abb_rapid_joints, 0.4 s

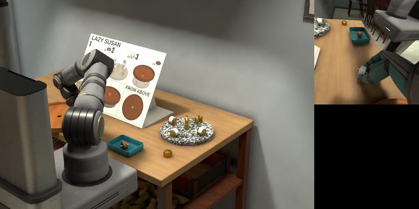R joints -31 65 44 74 128 -96 46, 362 295 19, 50 -19 -85, -64 -74 -21, 13, tips 13 21 104, 14 56 105, 5 37 58. Torso joints 480. Base. Camera -805 -1039 917, 68 60 -42, 65 -76 -1
MoveAbsJ [-30.5,64.5,43.5,73.9,127.5,-95.6,46.1], vmax, fine, tool0;
g_MoveTo 12.8;
Set_thumb [13.0,21.0,104.0];
Set_index [13.5,56.1,104.9];
Set_middle [5.2,36.7,58.5];
Set_torso [480.1];
Set_base [0.0,0.0,0.0];

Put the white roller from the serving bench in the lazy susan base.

MoveAbsJ [-27.3,58.0,45.7,78.4,129.5,-97.9,44.8], vmax, fine, tool0;
g_MoveTo 0.0;
Set_thumb [13.9,33.8,100.4];
Set_index [14.9,44.7,101.5];
Set_middle [5.2,36.7,55.5];
Set_base [0.1,0.0,0.0];
